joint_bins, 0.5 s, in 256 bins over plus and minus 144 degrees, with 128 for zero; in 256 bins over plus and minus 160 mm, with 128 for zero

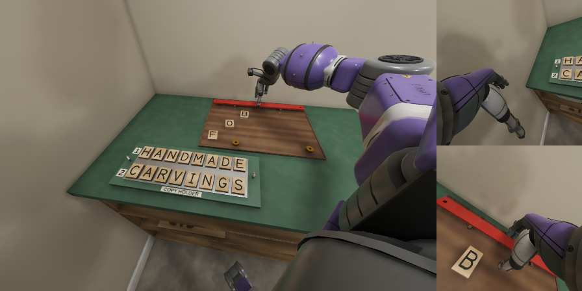R joints 109 78 -90 72 62 -57 53, 524 -616 83, 0 1 -100, 66 -75 0, 60, tips 15 9 125, 24 84 126, 6 85 126, -10 40 65. L joints 89 56 -30 132 66 -109 54, 448 223 245, -1 0 -100, -100 0 1, 96, tips 15 12 123, 21 -106 124, 4 -106 125, -13 -107 122. Torso joints 418. Base. Head -40 47. Camera 155 -49 448, 52 -44 -73, -64 -77 0

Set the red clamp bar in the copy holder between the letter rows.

128 128 128 128 128 128 128 162 128 128 128 128 128 128 128 128 128 128 128 128 128 128 128 128 128 128 128 255 128 128 128 128 128 128 128 128 128 128 128 128 128 126 127 128 128 128
